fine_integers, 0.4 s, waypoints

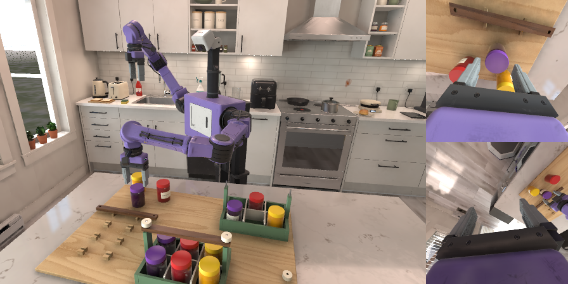R 386 -175 1402, 0 0 -100, 0 100 0, 94. L 561 174 1041, 0 0 -100, 64 -77 0, 70. Base. Camera 867 1063 1564, -57 -74 -36, -79 61 2
38585,-17457,140230,-44,31392,6,9400,56081,17419,104073,29495,10730,14,6965,0,0,0

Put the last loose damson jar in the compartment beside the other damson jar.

38599,-17422,140232,-43,31393,5,9400,56127,17429,101013,29472,10764,3,6965,6,0,4
